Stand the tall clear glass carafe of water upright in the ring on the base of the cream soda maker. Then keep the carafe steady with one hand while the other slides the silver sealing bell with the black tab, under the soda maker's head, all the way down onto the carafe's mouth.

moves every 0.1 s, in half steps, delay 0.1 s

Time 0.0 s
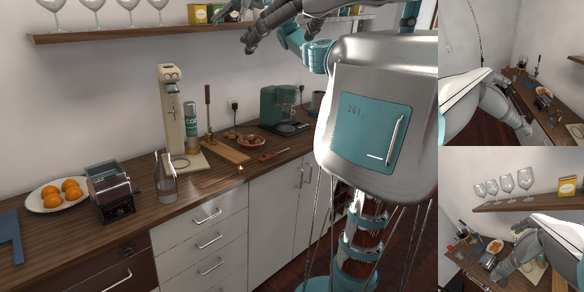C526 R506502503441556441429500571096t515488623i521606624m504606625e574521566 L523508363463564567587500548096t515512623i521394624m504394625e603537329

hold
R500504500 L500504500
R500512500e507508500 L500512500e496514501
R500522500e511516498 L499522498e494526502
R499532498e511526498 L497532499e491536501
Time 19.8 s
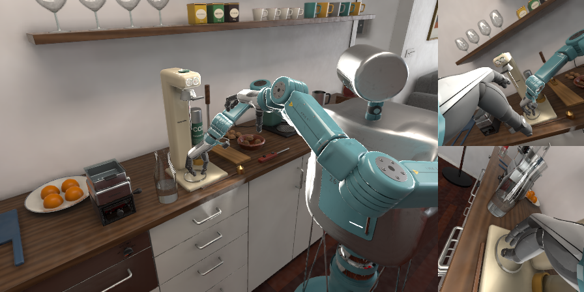C526 R474642495500600498401500485023t515528624i521566625m504566625e544577555 L517572457485586549570545444096t515512623i521394624m504394625e567571357

R536490457472492490500t500482500i500517500m500517500
R542494451467490486500t500481500i500518500m500518500
R542492448465490487500t500481500i500518500m500518500e516500506
R541488449465492487500t501485500i500515500m500518500
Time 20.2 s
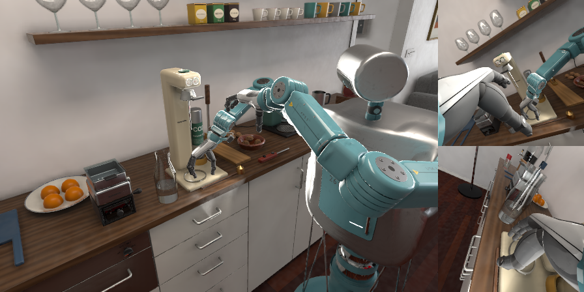C526 R482639485509597478402504479067t515506625i521588626m504587625e548576556 L517572457485586549570545444096t515512623i521394624m504394625e567571357

R542484451465494487500t501485499i500514499m500516500
R540482455463496488500i500509499
R536478457465496490500t500494499i500505499
R532474457463498491500
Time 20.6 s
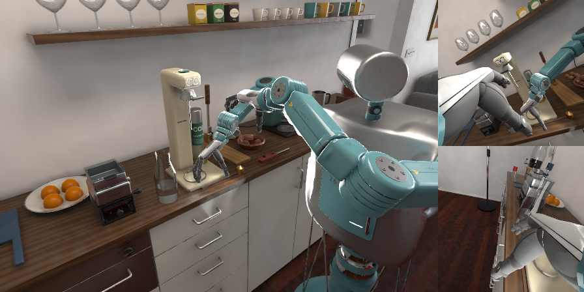C526 R491635474518587454404506473096t516489623i521605624m504606626e551575557 L517572457485586549570545444096t515512623i521394624m504394625e567571357

R529474460463500491500
R526472464463500491500
R521472467464502493500
R513472472465508494500
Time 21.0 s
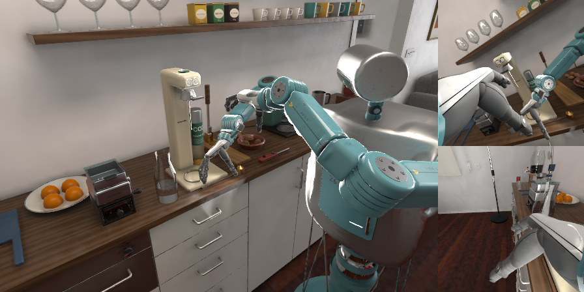C526 R497628464523568430404503472096t515488623i521605624m504606626e554575558 L517572457485586549570545444096t515512623i521394624m504394625e567571357

R505472478463512495500
R496474483465514497500
R489478491467516498500
R481482496470520498500
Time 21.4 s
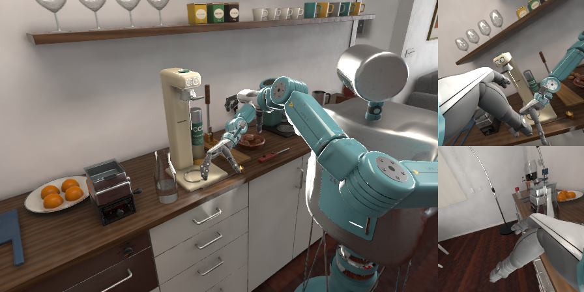C526 R497622459517550415402500480096t515488623i521605624m504606626e556580559 L517572457485586549570545444096t515512623i521394624m504394625e567571357

R475486502473524499500
R469492508474528500500
R464498514478530503500
R459502522482532502500
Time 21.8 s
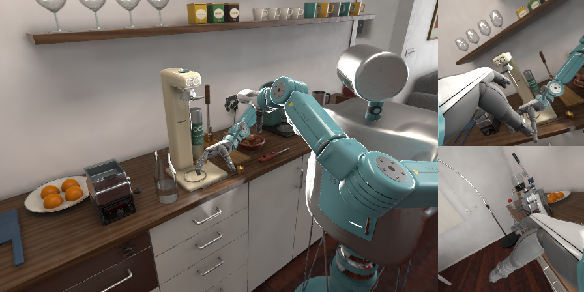C526 R490619460500531405400498499096t515488623i521605624m504606625e555581559 L517572457485586549570545444096t515512623i521394624m504394625e567571357

R458508528484534501500
R457512533485534503500
R458516537487536502500
R460518541489536502500
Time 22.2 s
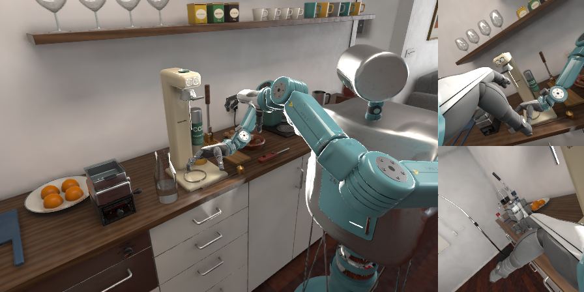C526 R480620466476520405403498524096t515488623i521605624m504606625e551581558 L517572457485586549570545444096t515512623i521394624m504394625e567571357

R460520545492536503500
R463522549492536503500
R466524551494538502500
R469526551496538501500
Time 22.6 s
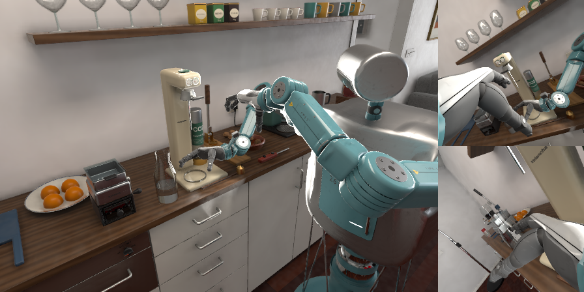C526 R470625478448513415415499552096t515488623i521605624m504606625e547583556 L517572457485586549570545444096t515512623i521394624m504394625e567571357

R473524549496536501500
R479518540496528501500
R485514529498520501500
R494508516500510500500
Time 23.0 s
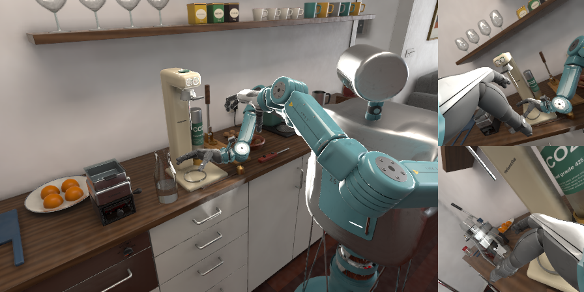C526 R465629488432511428427500569096t515488623i521605624m504606625e543585555 L517572457485586549570545444096t515512623i521394624m504394625e567571357

hold
hold
hold
R489502491t500502501i500499501m500499500
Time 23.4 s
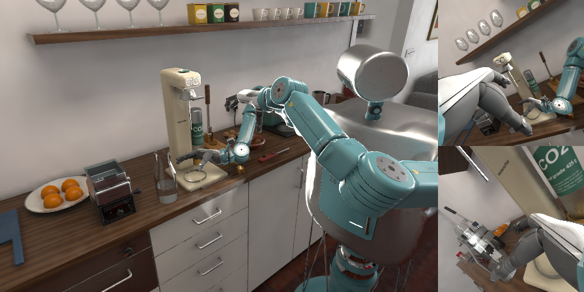C526 R465629488431511429428500570096t515488623i521605624m504606625e543585555 L517572457485586549570545444096t515512623i521394624m504394625e567571357

R477506484t500510503i500494502m500496500
R466510474t500502501i500498501m500499500
R460512469m500499500
R456512466
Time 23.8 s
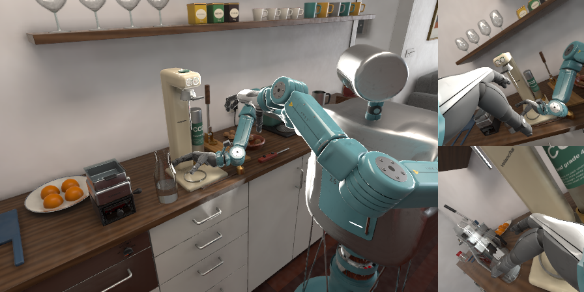C526 R458631483431511428428500569096t516492624i521601626m504604626e536589551 L517572457485586549570545444096t515512623i521394624m504394625e567571357

R456512466m500499500
R461512466
R464512467
R465512465
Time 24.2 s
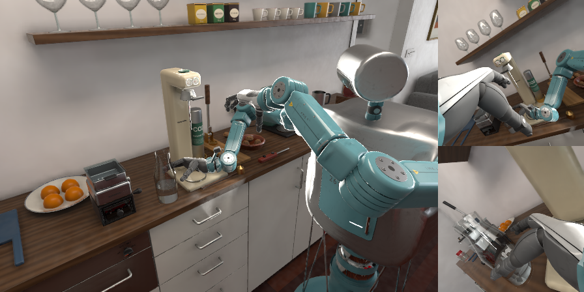C526 R450634476431511428428500569096t515490624i521602626m504604625e528593545 L517572457485586549570545444096t515512623i521394624m504394625e567571357

R468512466
R474508472
R481506479
R491504489
